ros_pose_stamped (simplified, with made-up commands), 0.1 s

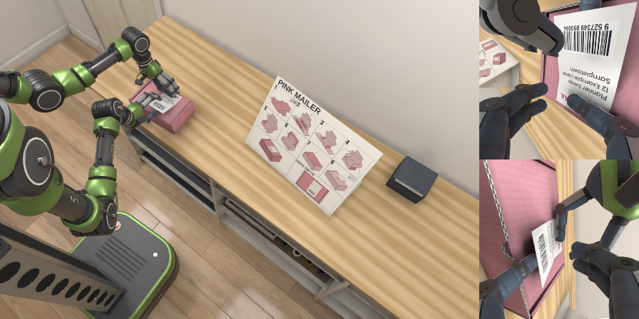R 554 7 111, 92 0 -40, 40 0 92, 39, tips 0 -32 145, 12 23 147, -12 24 147. L 635 -2 96, 0 -73 -69, 0 69 -73, 23, tips 0 18 144, 12 -22 146, -12 -22 146. Base. Camera 90 -685 1117, 39 26 -88, 56 -83 0
right_pose: {position: {x: 0.5543, y: 0.0071, z: 0.1115}, orientation: {x: 0.593, y: 0.591, z: 0.388, w: 0.386}}
right_gripper: {position: 0.0388}
right_thumb: {thumb_x: 0.0000, thumb_y: -0.0322, thumb_z: 0.1450}
right_index: {index_x: 0.0115, index_y: 0.0234, index_z: 0.1468}
right_middle: {middle_x: -0.0115, middle_y: 0.0240, middle_z: 0.1467}
left_pose: {position: {x: 0.6351, y: -0.0021, z: 0.0957}, orientation: {x: 0.000, y: 0.918, z: -0.397, w: 0.000}}
left_gripper: {position: 0.0232}
left_thumb: {thumb_x: 0.0000, thumb_y: 0.0182, thumb_z: 0.1441}
left_index: {index_x: 0.0115, index_y: -0.0220, index_z: 0.1464}
left_middle: {middle_x: -0.0115, middle_y: -0.0222, middle_z: 0.1464}
base: {forward: 0.0000, left: 0.0000, turn_left: 0.000}

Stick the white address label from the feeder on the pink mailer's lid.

right_pose: {position: {x: 0.5436, y: 0.0071, z: 0.1131}, orientation: {x: 0.593, y: 0.592, z: 0.386, w: 0.385}}
right_gripper: {position: 0.0390}
right_thumb: {thumb_x: 0.0000, thumb_y: -0.0316, thumb_z: 0.1450}
right_index: {index_x: 0.0115, index_y: 0.0236, index_z: 0.1468}
right_middle: {middle_x: -0.0115, middle_y: 0.0244, middle_z: 0.1467}
left_pose: {position: {x: 0.6343, y: -0.0034, z: 0.0871}, orientation: {x: -0.001, y: 0.917, z: -0.399, w: -0.001}}
left_gripper: {position: 0.0474}
left_thumb: {thumb_x: 0.0000, thumb_y: 0.0427, thumb_z: 0.1481}
left_index: {index_x: 0.0115, index_y: -0.0224, index_z: 0.1463}
left_middle: {middle_x: -0.0115, middle_y: -0.0225, middle_z: 0.1463}
base: {forward: 0.0000, left: -0.0002, turn_left: 0.000}
